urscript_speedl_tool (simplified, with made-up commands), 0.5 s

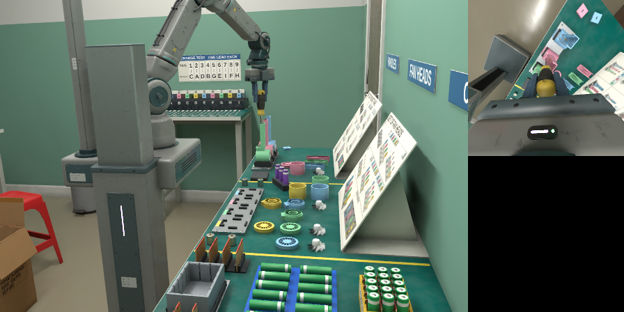R 96 222 1797, 0 100 0, 88 0 48, 31. Base. Camera 1285, -1 24 97, 100 4 0

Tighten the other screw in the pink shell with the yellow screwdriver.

speedl(in_tool([-0.006, -0.008, 0.001, 0.01, 0.00, -2.19]), a=5)
rq_move(254)
set_base([0.000, 0.000, 0.000])
